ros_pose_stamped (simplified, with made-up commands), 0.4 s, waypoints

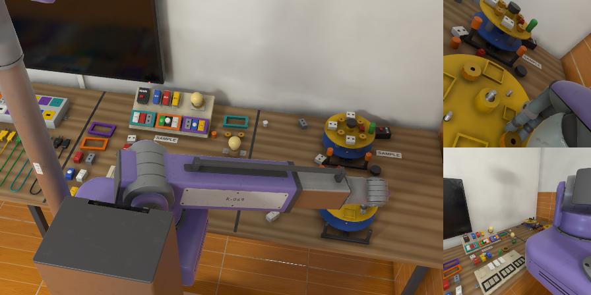R 357 -562 99, -1 1 -100, 95 -30 -1, 17, tips 14 31 122, 24 62 123, 6 62 123, -8 29 68, -16 30 59. Base. Camera -623 -305 1312, 68 13 -72, 19 -98 0
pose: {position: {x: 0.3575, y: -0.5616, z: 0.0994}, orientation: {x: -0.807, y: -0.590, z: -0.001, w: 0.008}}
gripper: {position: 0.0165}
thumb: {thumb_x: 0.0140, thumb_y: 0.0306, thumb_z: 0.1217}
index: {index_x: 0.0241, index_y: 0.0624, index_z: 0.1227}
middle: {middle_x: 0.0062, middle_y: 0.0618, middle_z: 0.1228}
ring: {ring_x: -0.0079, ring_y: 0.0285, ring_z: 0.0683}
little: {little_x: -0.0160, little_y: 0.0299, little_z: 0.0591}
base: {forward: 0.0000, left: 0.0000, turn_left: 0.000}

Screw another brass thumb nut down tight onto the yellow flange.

pose: {position: {x: 0.3576, y: -0.5612, z: 0.0998}, orientation: {x: -0.977, y: -0.211, z: 0.001, w: 0.001}}
gripper: {position: 0.0016}
thumb: {thumb_x: 0.0170, thumb_y: 0.0445, thumb_z: 0.1170}
index: {index_x: 0.0227, index_y: 0.0547, index_z: 0.1209}
middle: {middle_x: 0.0057, middle_y: 0.0545, middle_z: 0.1199}
ring: {ring_x: -0.0080, ring_y: 0.0285, ring_z: 0.0643}
little: {little_x: -0.0160, little_y: 0.0309, little_z: 0.0581}
